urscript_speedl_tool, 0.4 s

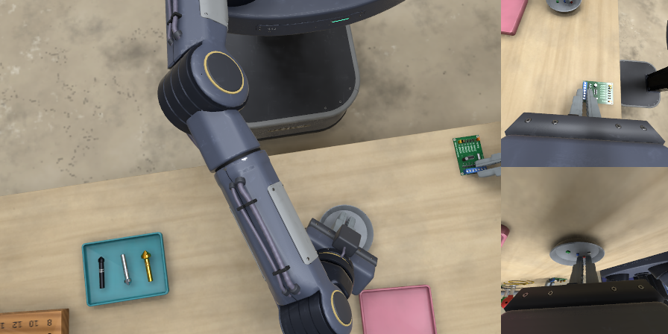R 158 757 40, 34 77 55, -85 0 53, 4. L 395 756 130, -56 83 -8, -15 0 99, 7. Camera 777, 1 99 17, 100 -1 0

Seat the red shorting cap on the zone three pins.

speedl(in_tool([-0.018, 0.000, -0.023, 0.01, 0.00, 0.02]), a=5) # right
rq_move(254) # right
speedl(in_tool([0.000, 0.000, 0.000, 0.00, 0.00, 0.00]), a=5) # left
rq_move(255) # left
